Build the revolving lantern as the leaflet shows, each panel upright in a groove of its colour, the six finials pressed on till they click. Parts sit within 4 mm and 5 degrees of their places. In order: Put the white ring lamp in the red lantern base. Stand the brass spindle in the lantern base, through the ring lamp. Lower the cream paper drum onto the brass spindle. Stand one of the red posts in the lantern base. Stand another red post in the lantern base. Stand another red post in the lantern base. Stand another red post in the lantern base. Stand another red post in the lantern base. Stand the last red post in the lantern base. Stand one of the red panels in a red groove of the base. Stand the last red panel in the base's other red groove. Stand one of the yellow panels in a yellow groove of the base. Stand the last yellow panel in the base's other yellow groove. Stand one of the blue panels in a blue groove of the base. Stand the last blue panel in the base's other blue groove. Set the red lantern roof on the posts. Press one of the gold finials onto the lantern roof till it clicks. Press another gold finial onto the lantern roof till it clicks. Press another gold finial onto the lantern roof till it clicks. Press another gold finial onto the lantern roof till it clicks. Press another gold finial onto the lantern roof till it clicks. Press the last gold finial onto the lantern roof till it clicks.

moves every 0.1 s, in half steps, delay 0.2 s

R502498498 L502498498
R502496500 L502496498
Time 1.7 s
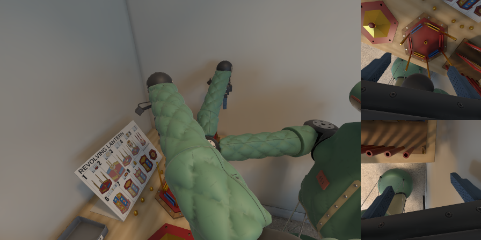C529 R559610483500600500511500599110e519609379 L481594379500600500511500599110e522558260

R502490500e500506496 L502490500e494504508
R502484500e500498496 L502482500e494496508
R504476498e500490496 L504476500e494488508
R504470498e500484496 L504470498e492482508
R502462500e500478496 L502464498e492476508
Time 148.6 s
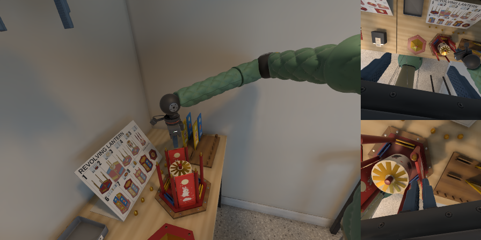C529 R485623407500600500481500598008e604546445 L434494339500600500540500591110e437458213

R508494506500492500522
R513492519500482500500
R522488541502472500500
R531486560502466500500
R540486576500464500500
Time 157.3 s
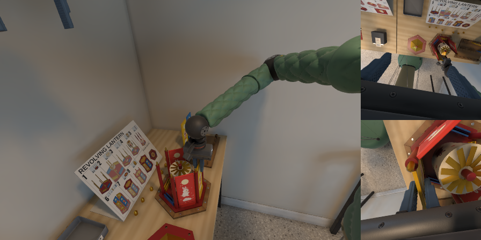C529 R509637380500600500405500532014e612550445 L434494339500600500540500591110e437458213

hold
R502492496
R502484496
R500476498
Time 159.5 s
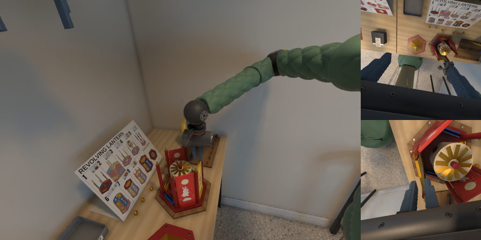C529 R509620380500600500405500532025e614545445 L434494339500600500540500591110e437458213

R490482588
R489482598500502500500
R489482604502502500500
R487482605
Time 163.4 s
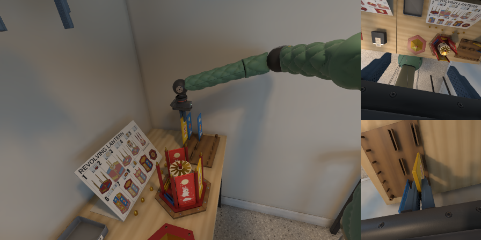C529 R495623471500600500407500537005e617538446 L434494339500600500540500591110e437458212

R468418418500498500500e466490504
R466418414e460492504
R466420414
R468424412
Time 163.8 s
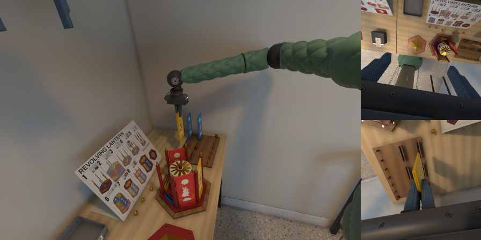C529 R489607456500600501407499536005e615535447 L434495339500600500540500592110e437458212

R466426412500498500500
R464430410
R463434406498498500500
R461438402
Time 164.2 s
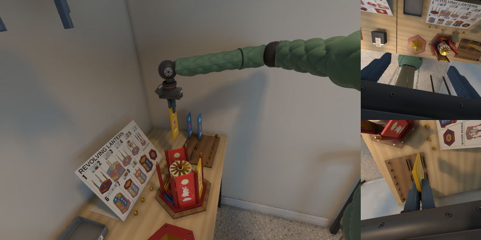C529 R482592439500600501406499535005e608534447 L434494339500600500540500591110e437458212

R461446398500498500500e426496498
R459460396500498500500
R459474394500498500500
R463504402
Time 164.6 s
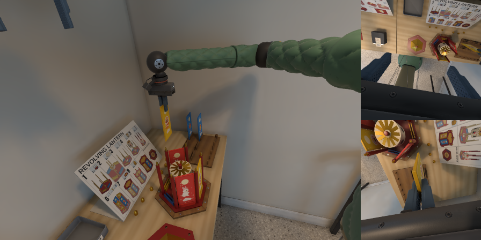C529 R473581419500600501406499534005e595533447 L434494339500600500540500591110e437457212

R468530416500498500500
R475562433
R483586449e455538488
R490604469e472540491
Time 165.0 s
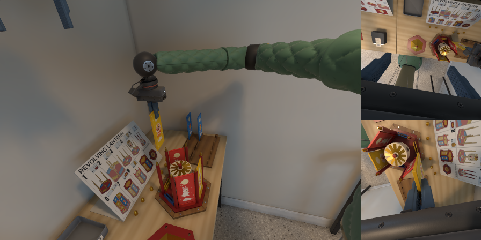C529 R466584400500600500406500533005e583538445 L434494339500600500540500591110e437457213

R495610482e477544489
R499614490500498500500e483548489
R502606494
R508586494
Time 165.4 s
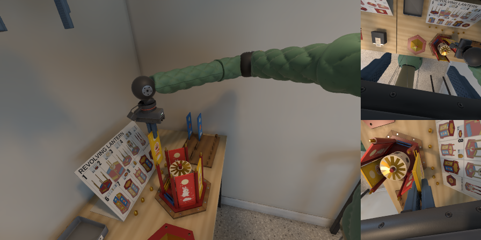C529 R464606395500600500406500533005e580545443 L434494339500600500540500591110e437457213

R512564493
R520546491
R527538487
R523528489
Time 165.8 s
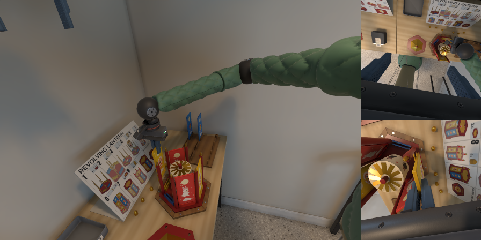C529 R465623394500600500405500532005e581551442 L434494339500600500540500592110e437457212

R512522493
R506512496
hold
hold
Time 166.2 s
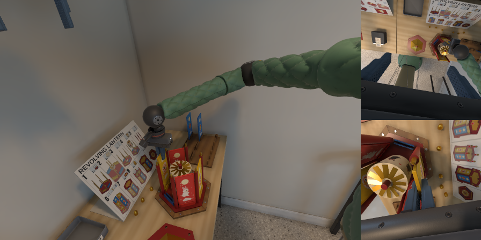C529 R469629393500600500405500532005e583553442 L434494339500600500540500592110e437457213

R500496498
hold
R500500498
R498506498
R498508498
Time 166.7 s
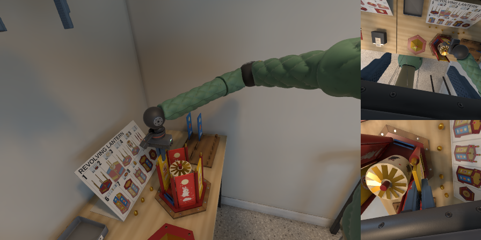C529 R469630393500600500405500532005e584553442 L434494339500600500540500591110e437457213

R500508498
R500508498
R502510496
R502510496
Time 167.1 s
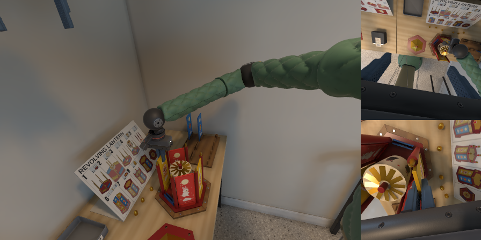C529 R468632393500600500405500532005e583554442 L434494339500600500540500591110e437457213

R502508496500500502500
R500508498
R500508498
R500508498
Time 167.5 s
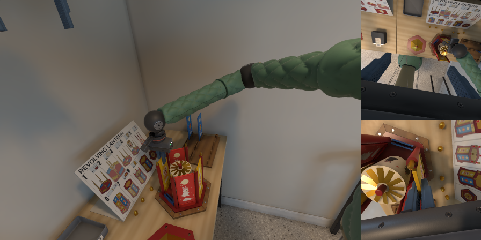C529 R468635393500600500405500532005e583556442 L434494339500600500540500591110e437457213

R500506496e484502497
hold
hold
hold
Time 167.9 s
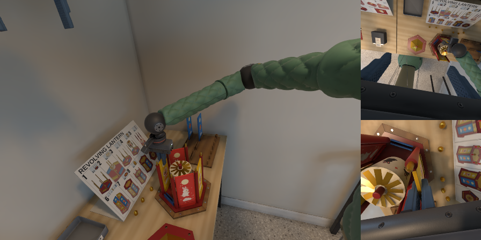C529 R468636393500600500405500532005e582555442 L434494339500600500540500592110e437458213

R502500498500500500510
R502500498500500500504
hold
hold
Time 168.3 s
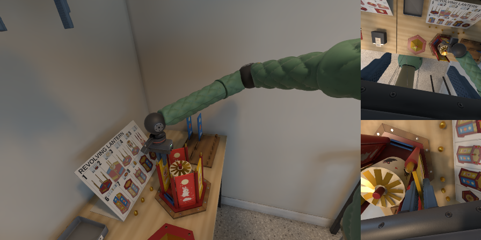C529 R468637393500600500405500532015e582555442 L434494339500600500540500591110e437458213

hold
hold
R500494496
R500486496
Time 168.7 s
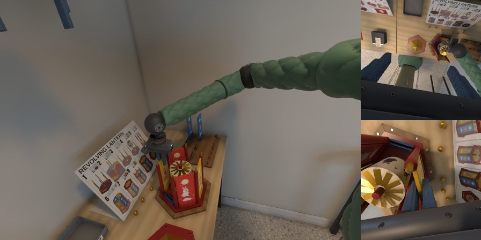C529 R468637393500600500405500532008e583555442 L434494339500600500540500591110e437457213

R500476498
R502472498
R502472498
R502474496
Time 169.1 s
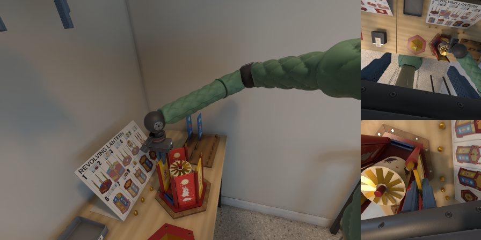C529 R468634393500600500405500532008e583555442 L434494339500600500540500591110e437458213

R500472498
R500472498
R502470498
R502466496
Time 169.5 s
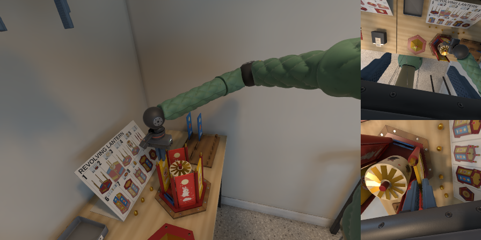C529 R468628393500600500405500532008e583553442 L434494339500600500540500591110e437458213

R500466496
R500478496
R502490498
R502496498
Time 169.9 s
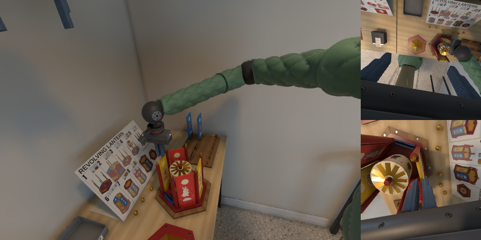C529 R468623393500600500405500532008e584551443 L434494339500600500540500591110e437458213

hold
R502492498500500500522
R504480502
R511470513
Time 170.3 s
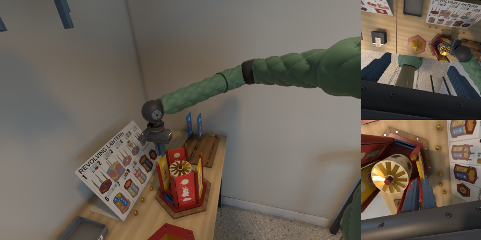C529 R468623393500600500405500532014e584551443 L434494339500600500540500591110e437458213

R524466537502502500500
R539468564
R550468581500502500500e560470511
R554468589
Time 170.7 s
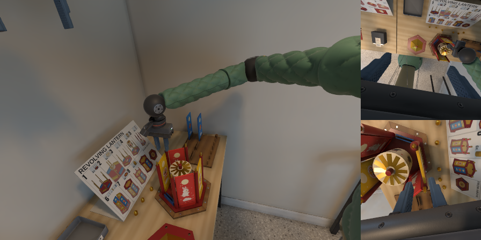C529 R472618399500600500406500533030e587548444 L434494339500600500540500591110e437457213

R555468593500502500500
R554472591
R554472589
R555474593500502500500
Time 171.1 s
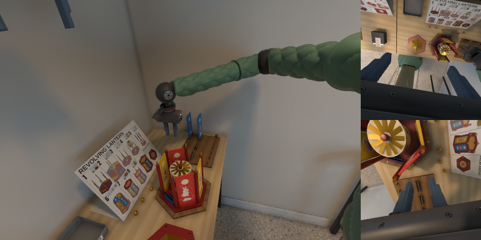C529 R483612420500600500406500534030e607540446 L434494339500600500540500591110e437457212

R555478593
R557480593
R557486593e544482496
R556490591e536484496
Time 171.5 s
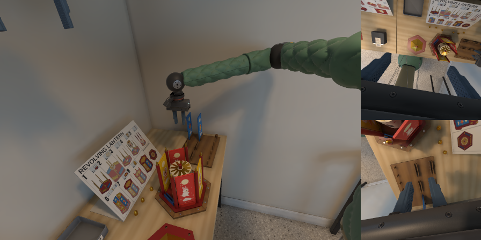C529 R493608437500600500406500535030e618537446 L434494339500600500540500592110e437458212

R555494595502502500500e532488496
R555500593e524490497
R553506593500502500500e518496497
R553512593500502500500
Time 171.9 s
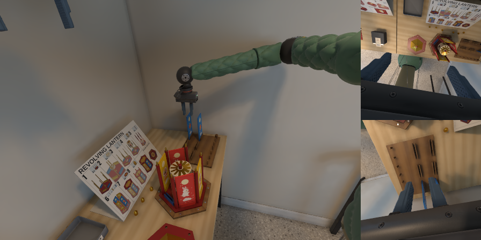C529 R506607459500600500407500535030e631531445 L434494339500600500540500592110e437458212

R554526589
R554540585502502500500
R546556574
R539570564
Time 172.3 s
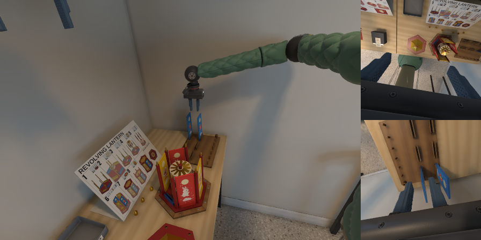C529 R516613478500600499407500537030e637531443 L434494339500600500540500592110e437458212

R530586548
R519586529
R509574514502502500500
R504550504
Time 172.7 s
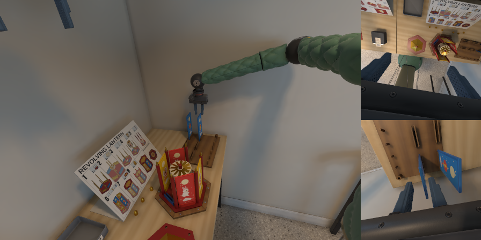C529 R523630489500600499407500537030e635534444 L434494339500600500540500592110e437458212

R502520498
hold
hold
hold
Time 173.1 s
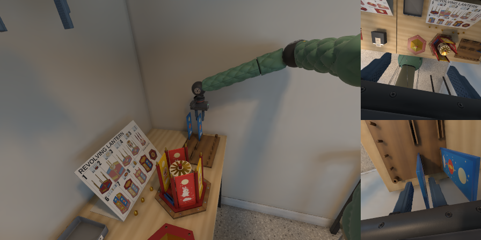C529 R523637490500600500407500538030e634536444 L434494339500600500540500591110e437458212

R500496498500500500470
hold
hold
hold
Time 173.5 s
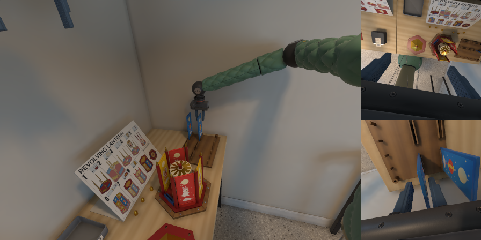C529 R523637490500600500407500538022e634536444 L434494339500600500540500591110e437458212

R502496496
hold
hold
hold
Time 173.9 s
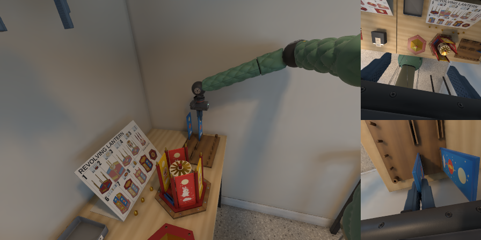C529 R523637490500600500407500538005e634536444 L434494339500600500540500591110e437458212

R500468498
R500438496
R500406494500496500500
R499392488500492500500
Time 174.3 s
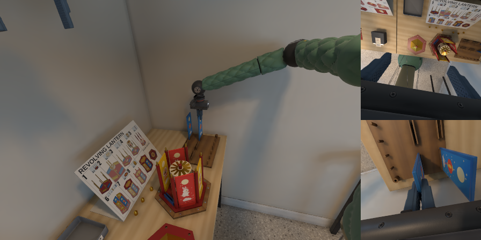C529 R523634490500600500407500538005e634536444 L434494339500600500540500591110e437458212

R493388476500488500500
R486392461500484500500e494482504
R477400447500482500500
R469408432500480500500
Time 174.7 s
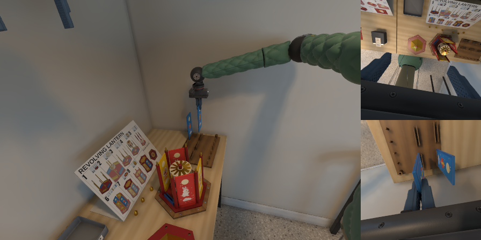C529 R522610486500600500405500530005e640529443 L434494339500600500540500592110e437458212

R468424422500480498500
R464430414500478500500
R461438408498478500500
R459446404498478500500
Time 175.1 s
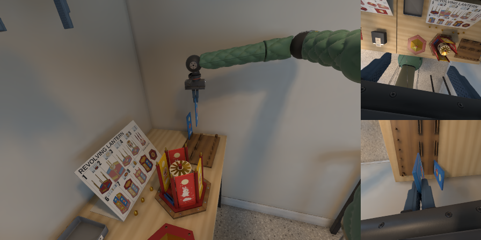C529 R515594471500600501401500516005e639527443 L434494339500600500540500592110e437458212

R459454400500478500500
R457458400500478500500
R455462396500478500500
R455468398498478500500e437510511
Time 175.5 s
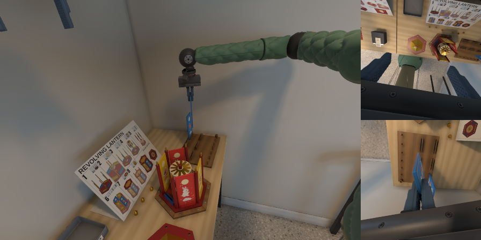C529 R506585452500600501400500500005e633528444 L434494339500600500540500591110e437458212

R457474398498478500500e433510511
R455476394500478500500e427510510
R457480396500478500500e421516508
R455478394500478500500e421512508
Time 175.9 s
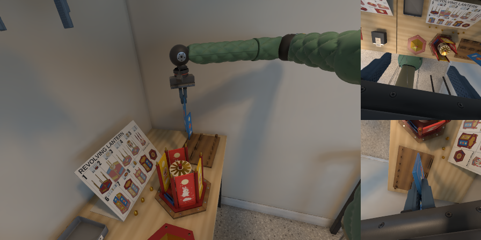C529 R497580431500600500401500485005e623529446 L434495339500600500540500591110e437458212

R455486394500478500500
R453488394500478500500
R453490392498476500500
R455492394498476500500
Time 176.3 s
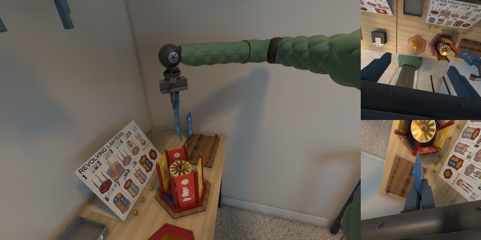C529 R488577412500600501404500471005e612531447 L434494339500600500540500592110e437458212

R455496394500476500500e404514495
R453498392500476500500e396510491
R455502394500474500500
R457506396500472500500
